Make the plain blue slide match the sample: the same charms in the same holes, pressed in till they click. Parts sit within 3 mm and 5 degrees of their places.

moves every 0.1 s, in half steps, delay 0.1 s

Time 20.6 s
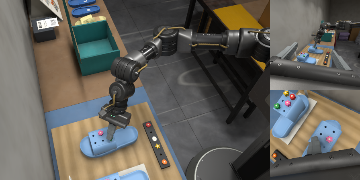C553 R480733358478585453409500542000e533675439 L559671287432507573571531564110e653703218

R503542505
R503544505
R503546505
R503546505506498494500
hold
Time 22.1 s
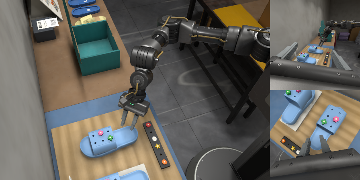C553 R499729370477585453409499542031e537675456 L559671287432507573571531564110e653703218

R581558550e540528571
R575564546
R565560540
R547548529
R533532519
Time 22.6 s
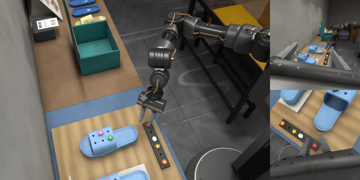C553 R517743382477585452410500543031e547682473 L559671287432507573571531564110e653703218

R515514508
hold
R500500500
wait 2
R500512500
R500522500
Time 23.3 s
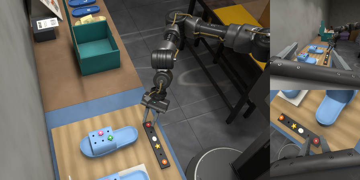C553 R520746383478585452409500542031e550684476 L559671287432507573571531564110e653703218

R500528500
R500524500
R500514500
R500508500
hold
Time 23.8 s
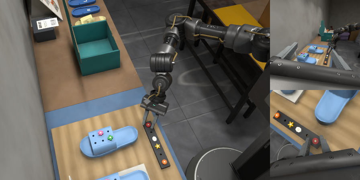C553 R520751383478585452409500542031e550687476 L558671287432507573571531564110e653703218

hold
hold
R500500500500500500469
hold
hold
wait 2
